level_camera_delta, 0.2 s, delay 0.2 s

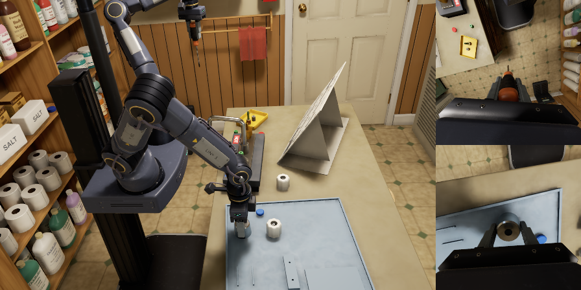R -7 830 760, 0 100 0, 15 0 99, 50. L -149 486 1564, 0 100 -1, -90 1 43, 29. Base. Camera 867, -6 57 82, 100 10 0

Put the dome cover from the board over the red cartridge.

R501473507500500500490 L500500500500500500471 B500500500
